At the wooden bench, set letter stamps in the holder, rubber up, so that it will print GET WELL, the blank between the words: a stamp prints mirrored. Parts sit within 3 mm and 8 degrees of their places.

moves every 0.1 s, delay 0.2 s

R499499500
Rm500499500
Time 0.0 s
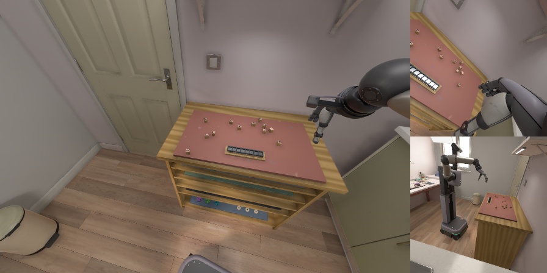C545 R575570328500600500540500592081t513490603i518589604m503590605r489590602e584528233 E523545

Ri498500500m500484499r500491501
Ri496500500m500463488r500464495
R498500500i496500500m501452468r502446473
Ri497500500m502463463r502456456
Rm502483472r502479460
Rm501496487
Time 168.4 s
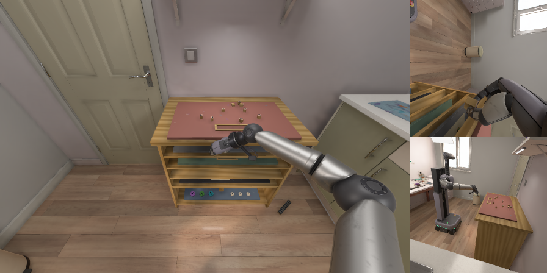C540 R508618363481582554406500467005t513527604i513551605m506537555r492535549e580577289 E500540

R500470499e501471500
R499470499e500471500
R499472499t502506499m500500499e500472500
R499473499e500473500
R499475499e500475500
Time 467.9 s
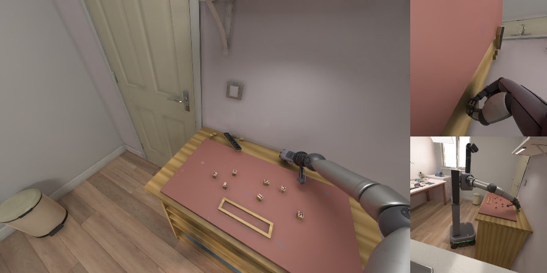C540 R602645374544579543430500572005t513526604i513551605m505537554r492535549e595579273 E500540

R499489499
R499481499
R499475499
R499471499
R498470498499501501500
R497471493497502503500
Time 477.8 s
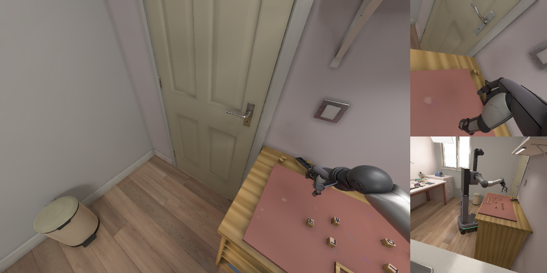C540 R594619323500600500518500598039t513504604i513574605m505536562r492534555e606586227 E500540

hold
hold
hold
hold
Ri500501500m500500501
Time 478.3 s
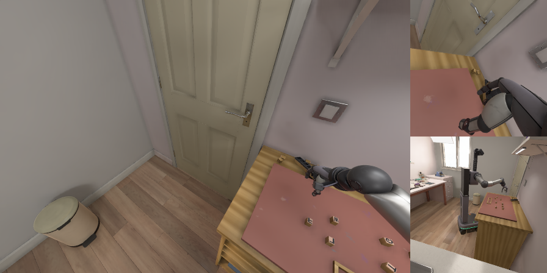C540 R593619323500600500518500598039t513504604i513574605m505536562r492534555e605586227 E500540

Rt500497501i502505501m499501510
Rt500491500i504510500m499510527
Rt500488499i505510499m499535539
Rt500489498i506509498m501546533
Ri504506499m501543516
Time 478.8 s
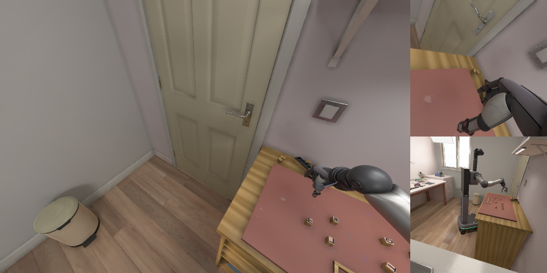C540 R593619323500600500518500598050t513498605i515582606m504539581r492534555e605586227 E500540

Rm501525502
Rm500511499
hold
Rm500502500
hold
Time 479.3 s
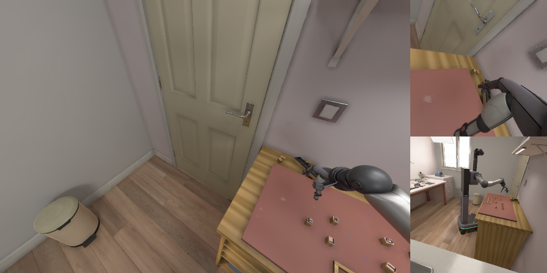C540 R593619323500600500518500598081t513490603i520589604m505589605r492534555e605586228 E500540

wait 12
R503499505499505500500t500503501i500499500m500498500
R508499511499510499500t500510501i500490501m500489500
R514500519498518499500i500487501m500487500
R519500525497524498500t500508501i500489500m500488500
R525500531496530498500t500506500i500496500m500495500
R529499536496534498500m500499500
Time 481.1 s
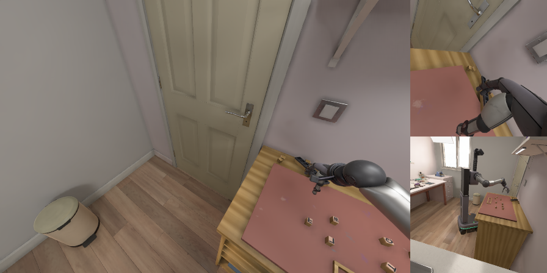C540 R596619327500600498531502595068t513498604i520578605m505579605r492534555e605584231 E500540

R531499539495537499500t500509500i500498500m500497500r500500498
R533500541495539499500t500502500i500499500m500499500r500500501
R533506541495539500500i500499500r500500501
R532514539496538500500r500500501
R529522536496535500500
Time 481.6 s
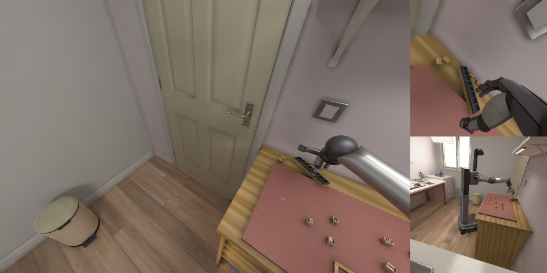C540 R609619342498600491573508567056t513506604i520575605m505574605r492534555e603573252 E500540

R526527531497531501500
R520526525498524501500
R515521518499518501500
R508513510499511500500
hold
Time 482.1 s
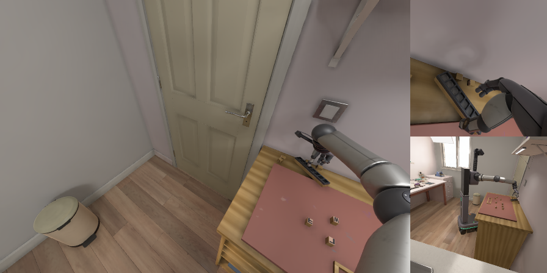C540 R621629355491599487595512527058t513505604i520575605m505574605r492534556e590570278 E500540

hold
hold
hold
hold
hold
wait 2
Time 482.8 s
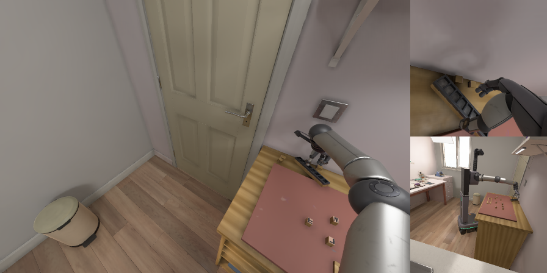C540 R622631357490599487597512520058t513505604i520575605m505574605r492534556e585573285 E500540

R499499498
hold
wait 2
R499505498t500505500i500496500m500496500
R499512498t500513500i500488500m500488500
R499518497i500488500m500488500
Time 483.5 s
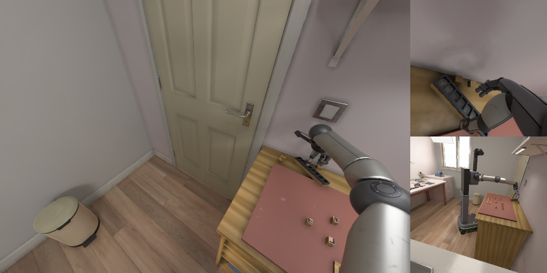C540 R622632357490599487597512521058t513505604i520575605m505574605r492534556e585573284 E500540

R499519497t500511500i500488500m500488500
R499516497t500502500i500499500m500499500
R499512498t501510498i500495499m500495499r500500498
R499507498t500503500i500497500m500499500r500499500
Rt500501500i500498500m500499500r500500501
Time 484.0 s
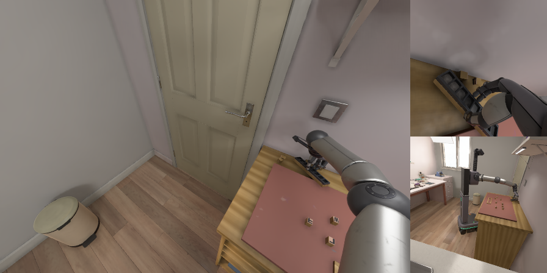C540 R622639356490599487597512521032t513518604i520562605m505562605r492534555e585576284 E500540

Rt501509498i499495499m500495499r500500499
Rt502519495i499490498m500491497r500500497
Rt502524492i499489497m500489496
Ri499489497r500500498
Rt502524492i499487497m499488496r500500498
Rr500500498
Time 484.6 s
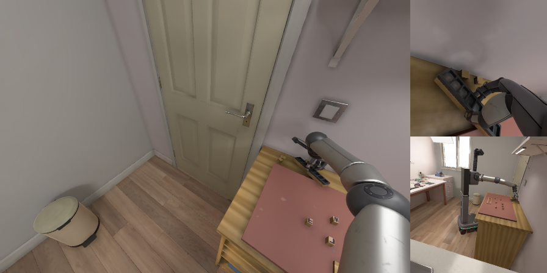C540 R623640356490599487597512521027t513520604i520559605m505559604r492533553e585576285 E500540

Rr500500498
Rt502522493i498488497m500489497r500500498
R498498498t502520494i498490497m500491497r500501498
R497494496t501518495i499491498m500492498r500501498e506499494
R495487493t501517496
R494479492t501516496i499492498m500492498r500501499
R494472493t501515496m500492498r500501499
R494469494500499500500t501514496m500493498
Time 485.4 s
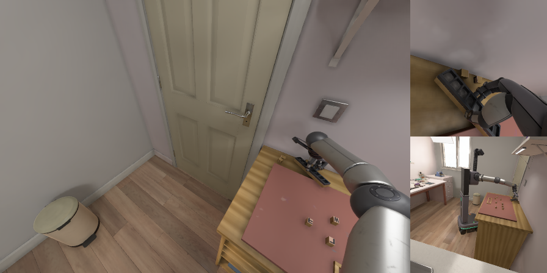C540 R622638355490599487597512520027t513520604i520559605m505560605r492534548e587576283 E500540

R493469493500497499500i499493499r500501499
R489470491501493499500t501515496
R485474486501489499500t502517495i499491498m500492497
R480479482502486499500t502518495m500491497
R476486478503482499500
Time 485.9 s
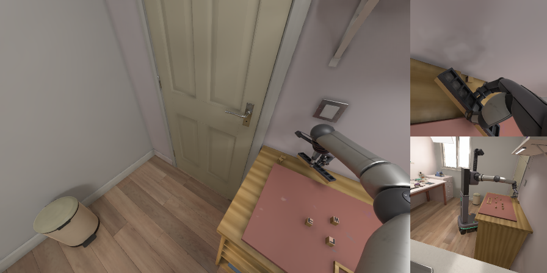C540 R619627352491599487596512524027t513520604i520560605m505560605r492536547e591569277 E500540

R473492476503480499500
R470496474503478499500
R468498472503476499500
R466498471504475500500
R465498470504475500500
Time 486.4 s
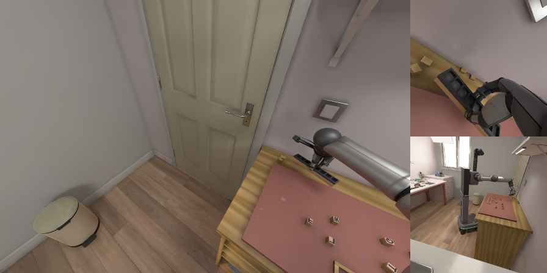C540 R610621344496599489587509548027t513520604i520559605m506559605r492536547e600568262 E500540

R466498471504475500500
R468499472504475500500
R470499475504476501500
R473499477503478501500
R476499480503480501500
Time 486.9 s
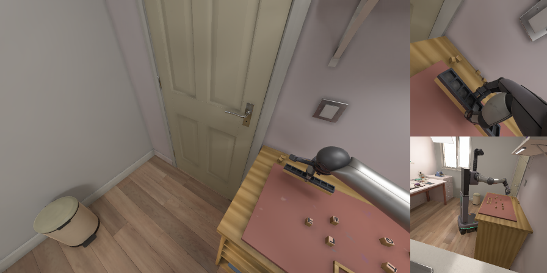C540 R596621332500600494565504576027t513520604i520559605m506559605r492536547e605576244 E500540

R479499483502482501500e500511478
R483499487502485501500
R487500490501489501500
R492500494501493501500
hold
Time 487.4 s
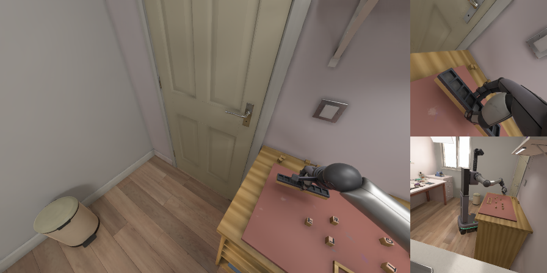C540 R587621325500600499540501592027t513520604i520559605m506559605r492536547e605583233 E500540

hold
Rt501517495
hold
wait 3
R499499501
hold
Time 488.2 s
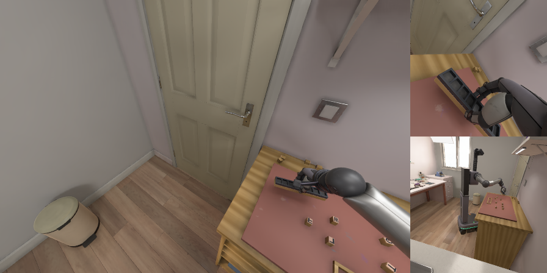C540 R585622323499600500534501594027t513520604i520559605m506559605r492536547e605584231 E500540

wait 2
R497506501
R496514502500500499500
R495522502
R495527502501500499500
R495527502501500499500
